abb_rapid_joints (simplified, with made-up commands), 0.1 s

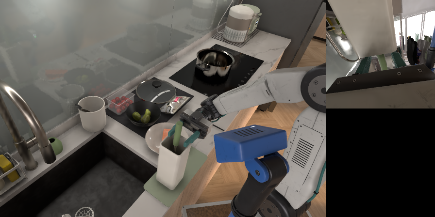R joints -24 3 137 77 100 39, 433 292 241, -64 77 -1, -77 -64 1, 56. Camera -54 471 808, 74 -17 -65, -16 -98 8
MoveAbsJ [-23.9,3.3,136.8,77.0,99.7,39.2], v10, fine, tool0;
g_MoveTo 55.5;

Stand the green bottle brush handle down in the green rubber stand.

MoveAbsJ [-25.1,3.2,137.2,78.0,98.8,39.1], v80, fine, tool0;
